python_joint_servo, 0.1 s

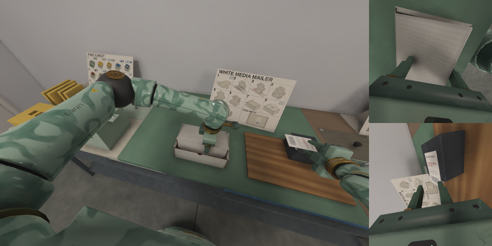R joints 2 53 -5 111 34 -45 136, 531 -415 987, 89 -1 -46, -46 1 -89, 36. L joints 94 9 -107 89 103 -85 17, 476 -2 963, 18 0 -98, -98 1 -18, 84. Torso joints 386. Base. Head 14 46. Camera 127 20 1424, 68 17 -72, 25 -97 0
right.servo_j([0.026, 0.919, -0.090, 1.936, 0.591, -0.777, 2.367])
right.gripper.move(0.036)
left.servo_j([1.641, 0.160, -1.868, 1.553, 1.799, -1.476, 0.301])
left.gripper.move(0.084)
torso.move(0.386)
base.move(0.000, 0.000, 0.000)
head.move(0.251, 0.798)

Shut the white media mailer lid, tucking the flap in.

right.servo_j([0.035, 0.904, -0.099, 1.936, 0.582, -0.788, 2.367])
left.servo_j([1.632, 0.157, -1.863, 1.526, 1.829, -1.482, 0.272])
left.gripper.move(0.092)
head.move(0.249, 0.799)
